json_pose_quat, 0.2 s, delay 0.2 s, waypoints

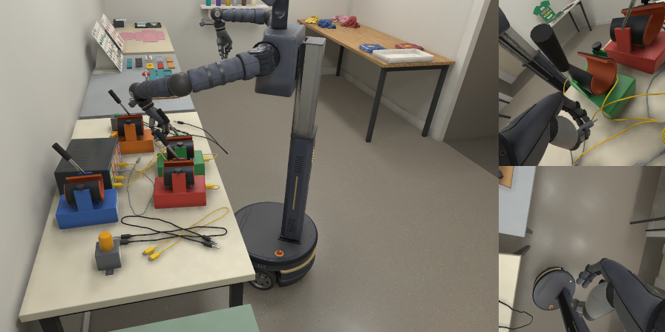R 441 -372 1131, -24 63 -74, -14 -77 -62, 28, tips 15 25 125, 24 68 125, 6 69 125, -10 40 66, -22 39 60. L 508 316 922, 7 10 -99, 99 14 9, 7, tips 15 -36 124, 24 -57 125, 7 -58 125, -10 -42 56, -22 -42 51. Base. Camera -279 1679 1711, 21 -83 -52, -96 -27 4
{"right": {"position": [0.441, -0.372, 1.131], "rotation": [0.336, -0.932, 0.027, 0.136], "gripper": 0.028, "thumb": [0.015, 0.025, 0.125], "index": [0.024, 0.068, 0.125], "middle": [0.006, 0.069, 0.125], "ring": [-0.010, 0.040, 0.066], "little": [-0.022, 0.039, 0.060]}, "left": {"position": [0.508, 0.316, 0.922], "rotation": [0.006, -0.654, -0.754, -0.064], "gripper": 0.007, "thumb": [0.015, -0.036, 0.124], "index": [0.024, -0.057, 0.125], "middle": [0.007, -0.058, 0.125], "ring": [-0.010, -0.042, 0.056], "little": [-0.022, -0.042, 0.051]}, "base": [0.000, 0.000, 0.000]}

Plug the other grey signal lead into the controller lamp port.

{"right": {"rotation": [0.333, -0.933, 0.028, 0.133], "gripper": 0.029, "index": [0.023, 0.069, 0.125], "middle": [0.006, 0.068, 0.125], "ring": [-0.010, 0.041, 0.065], "little": [-0.021, 0.039, 0.058]}, "left": {"position": [0.520, 0.410, 0.918], "rotation": [-0.030, -0.828, -0.554, -0.082], "gripper": 0.000, "thumb": [0.017, -0.054, 0.116], "index": [0.022, -0.049, 0.122], "middle": [0.006, -0.048, 0.121], "ring": [-0.011, -0.042, 0.056], "little": [-0.021, -0.041, 0.051]}, "base": [0.000, 0.000, -0.001]}
